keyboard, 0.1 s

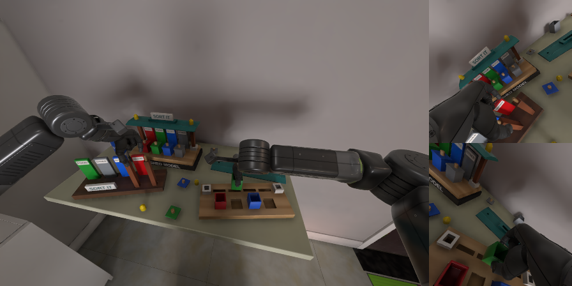R 83 410 354, 0 100 1, 8 -1 100, 20, tips 15 21 124, 16 70 125, 7 44 64, -10 41 57, -22 40 51. L -282 327 381, 0 100 0, -18 0 -98, 40, tips 15 -10 124, 15 -85 125, 7 -44 74, -10 -40 66, -22 -39 59. Base. Camera 499, 0 58 81, 100 0 0

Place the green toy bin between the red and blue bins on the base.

R> a1 f5 s15 q1 x15 middle 0 1 -1 ring 0 1 -1 little 0 1 -1
